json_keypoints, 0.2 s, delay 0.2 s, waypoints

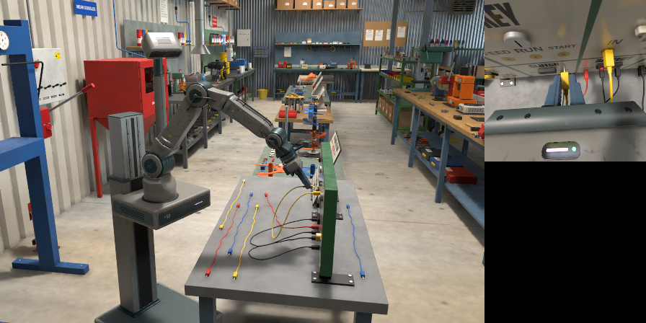R 688 210 232, 51 27 -82, 47 -89 0, 12. Base. Camera 1415 -1191 773, -58 77 -28, 80 60 0
{"arm": {"points": [626.5, 177.6, 330.2, 680.1, 223.6, 232.0, 695.0, 195.4, 232.0]}, "base": [0.0, 0.0, 0.000]}

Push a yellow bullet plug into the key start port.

{"arm": {"points": [639.9, 183.8, 330.7, 696.3, 224.9, 232.5, 705.7, 207.2, 232.5]}, "base": [0.2, 0.0, 0.000]}
